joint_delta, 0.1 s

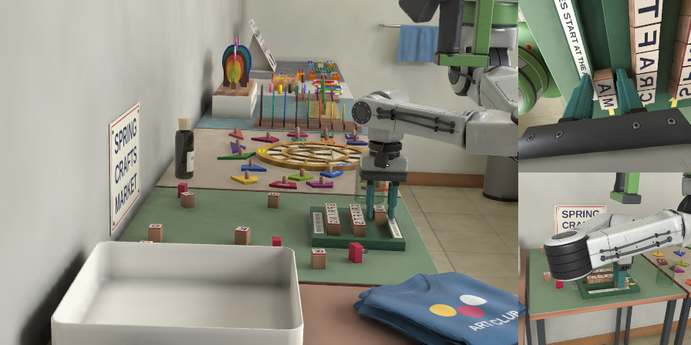R joints -100 80 99 138 -76 -92 52, 543 138 37, 0 0 -100, 100 -1 0, 35. Torso joints 326. Base. Camera 769 1767 508, 2 -97 -24, -100 -3 3

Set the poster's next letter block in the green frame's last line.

R502507485503484495497500 B500500500
